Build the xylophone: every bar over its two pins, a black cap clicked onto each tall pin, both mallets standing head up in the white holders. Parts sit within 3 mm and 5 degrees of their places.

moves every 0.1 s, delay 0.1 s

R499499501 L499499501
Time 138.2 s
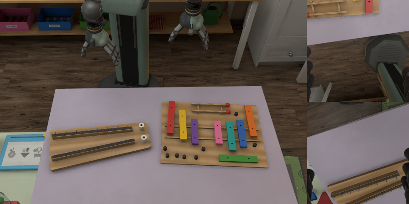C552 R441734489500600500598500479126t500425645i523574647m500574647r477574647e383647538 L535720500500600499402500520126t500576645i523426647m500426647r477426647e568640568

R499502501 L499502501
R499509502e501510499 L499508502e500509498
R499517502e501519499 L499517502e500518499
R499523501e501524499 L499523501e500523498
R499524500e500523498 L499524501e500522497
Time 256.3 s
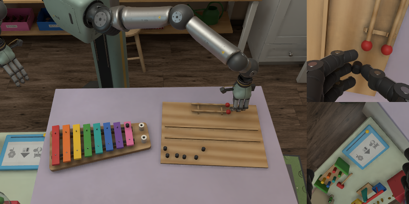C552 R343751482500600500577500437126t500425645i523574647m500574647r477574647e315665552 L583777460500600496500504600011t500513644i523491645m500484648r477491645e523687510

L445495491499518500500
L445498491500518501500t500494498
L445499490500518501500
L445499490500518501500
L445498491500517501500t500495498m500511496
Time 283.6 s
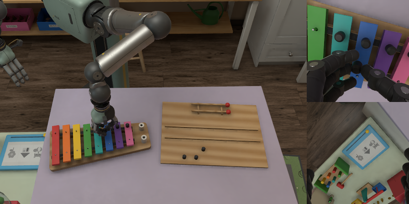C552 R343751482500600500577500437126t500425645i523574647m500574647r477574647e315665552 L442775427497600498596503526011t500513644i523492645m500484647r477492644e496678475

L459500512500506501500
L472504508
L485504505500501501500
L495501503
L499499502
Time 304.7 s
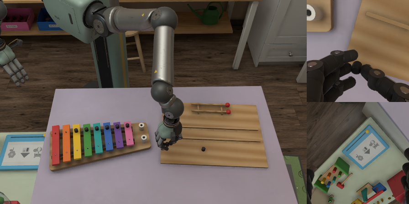C552 R343751482500600500577500437126t500425645i523574647m500574647r477574647e315665552 L504776412497600499598503519011t500513644i523491645m500484648r477491645e507680485

L447498511
L447498511t500495498
L447498511
L449498510i500499500r500499500
L448498510m500510496e490502487
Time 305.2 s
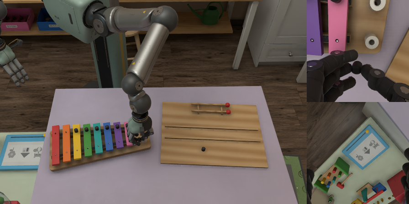C552 R343751482500600500577500437126t500425645i523574647m500574647r477574647e315665552 L476776417497600499598503519011t500513644i523491645m500484647r477491645e506681483

L448498510
L447498511
L447498511t500494498i500501500m500511496r500501500
L449498510t500493498
L449497510
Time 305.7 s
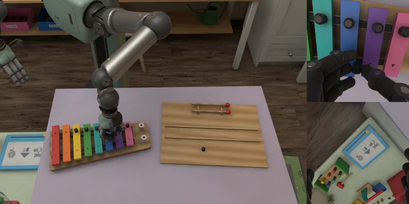C552 R343751482500600500577500437126t500425645i523574647m500574647r477574647e315665552 L447775421497600499598503519011t500513644i523491645m500484647r477491645e497680475

L449497511
L449498511
L447498510499500500500t500495498m500509496
L448498510t500496499i500499501m500509497r500499501
L452498510t500497499
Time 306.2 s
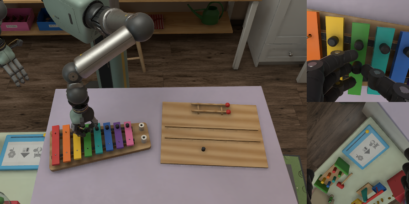C552 R343751482500600500577500437126t500425645i523574647m500574647r477574647e315665552 L419775426498600498598503519011t500513645i523491645m500484647r477491645e478674467

L457499509
L469502506i500499500m500508498r500499500
L480504504t500497499i500499500m500507498r500499500
L491503503m500506498
Lt500498499i500499500r500499500
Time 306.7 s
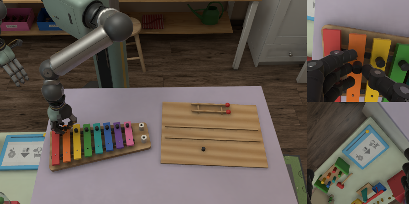C552 R343751482500600500577500437126t500425645i523574647m500574647r477574647e315665552 L404776429497600498598503519012t500514645i523489646m500485647r477489646e466672463

hold
hold
Lt500496498m500507497
Lt500494498i500501500r500501500
Lt500493498m500508498
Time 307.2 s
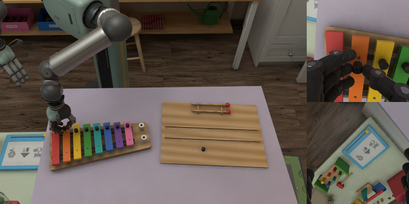C552 R343751482500600500577500437126t500425645i523574647m500574647r477574647e315665552 L403776429497600498598504519012t500515645i523489646m500485647r477489646e467672463

Lt500492497i500502499m500508497r500502499
Lm500509497
L500499501t500494498i500501500m500508497r500501500
Lt500495498
hold
L501501501500501501500t500496498i500499500r500499500
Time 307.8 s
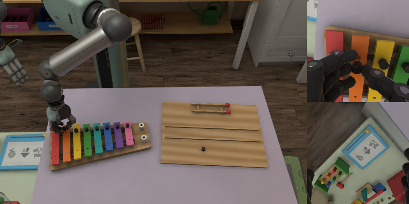C552 R343751482500600500577500437126t500425645i523574647m500574647r477574647e315665552 L404776429497600498598504519011t500513645i523490645m500484647r477490645e467672463

L502506501500501503500t500497499
L502508502500500504500m500507498
L502508502t500496499m500508497
L501507501t500495498m500509497
L499507502t500494498i500501500r500501500
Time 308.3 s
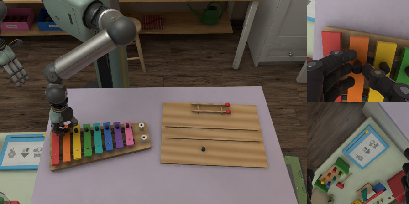C552 R343751482500600500577500437126t500425645i523574647m500574647r477574647e315665552 L404780429493600498598508518012t500514645i523489645m500485647r477490645e470675462

L499505502
hold
L501499501
Lt500495498m500508497
Li500499500r500499500
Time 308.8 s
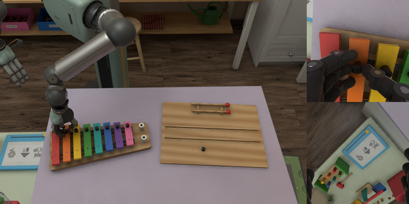C552 R343751482500600500577500437126t500425645i523574647m500574647r477574647e315665552 L404782429493600498598507518011t500514645i523490645m500485647r477490645e470676462

Lt500498499m500504499
L500500501t500500501i500501500m500501500r500501500
Lt500501500i500499500m500499500r500499500
hold
Lt500501500i500498500m500499500r500498500
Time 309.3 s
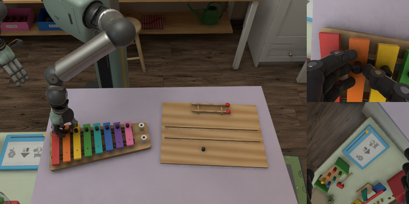C552 R343751482500600500577500437126t500425645i523574647m500574647r477574647e315665552 L404782429493600498598507518015t500515645i523489645m500483647r477489645e470676461

Lt500502500i500498500m500499500r500498500
Lt500506499i500495500m500495499r500494500
Lt500507500i500493501r500493501
L500494502t500505500i500493501r500493501
L500486502m500499500
L508481500t500501500m500501501
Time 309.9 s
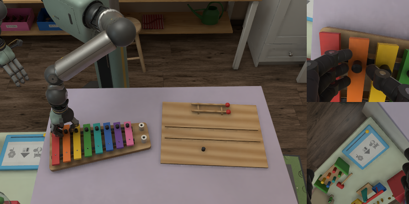C552 R343751482500600500577500437126t500425645i523574647m500574647r477574647e315665552 L405779429493600498598507518025t500521645i523481646m500479646r477481646e470675462

L523481499m500501500
L538487498
L548494496
L552500495r500499500
L553502496
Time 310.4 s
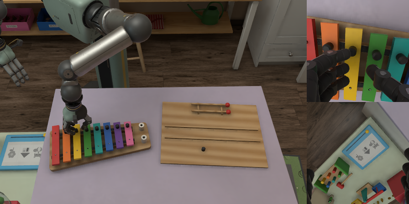C552 R343751482500600500577500437126t500425645i523574647m500574647r477574647e315665552 L425775427492600498598508518024t500522645i523481646m500480646r477481646e488678469

L552501496e532513515
L552501496
L552501497500500498500
L552501497e516495520
L553501496e511486522
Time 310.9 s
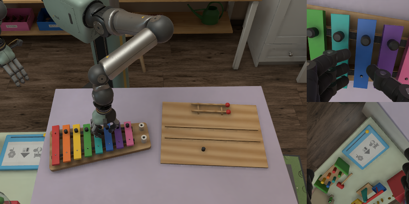C552 R343751482500600500577500437126t500425645i523574647m500574647r477574647e315665552 L453777424493600499598507518024t500522645i523481646m500480646r477480646e505684480

L554500495e510489520
L552501496
L553501496
L553501496
L552501496
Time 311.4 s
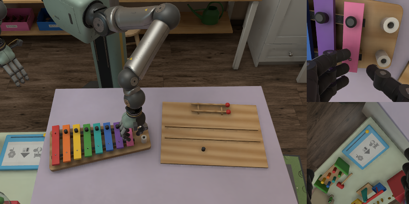C552 R343751482500600500577500437126t500425645i523574647m500574647r477574647e315665552 L482777421494600499598507518024t500522645i523481646m500480646r477480646e510679489

L553501496500500498500
L552500496
L553501496
L553502496
L552502496
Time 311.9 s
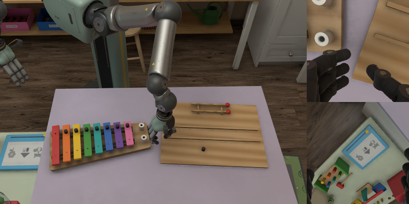C552 R343751482500600500577500437126t500425645i523574647m500574647r477574647e315665552 L511779419495600499598505518024t500522645i523481646m500480646r477480646e511679491

L553501496
L551501496
L552500496
L551502496500500498500
L547503497
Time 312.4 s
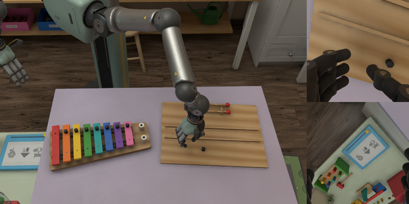C552 R343751482500600500577500437126t500425645i523574647m500574647r477574647e314665552 L543780416496600500598504518024t500522645i523481646m500480646r477480646e509685484

L537505498
L524508499
L512508501
hold
L500499502
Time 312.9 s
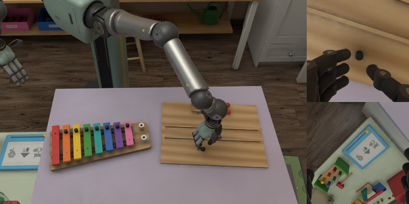C552 R343751482500600500577500437126t500425645i523574647m500574647r477574647e314665552 L552784415496600500598504518024t500522645i523481646m500480646r477480646e508692478

hold
hold
L499508502
L499517502499500500500
L500519502
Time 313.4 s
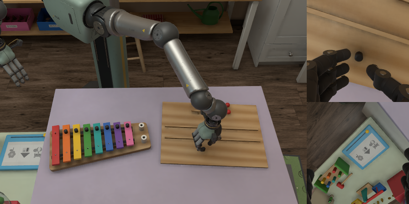C552 R343751482500600500577500437126t500425645i523574647m500574647r477574647e314665552 L552787415497600499598504518024t500522645i523481646m500480646r477480646e509694478

L500517502
L499513502
L499509502
L500504502
hold
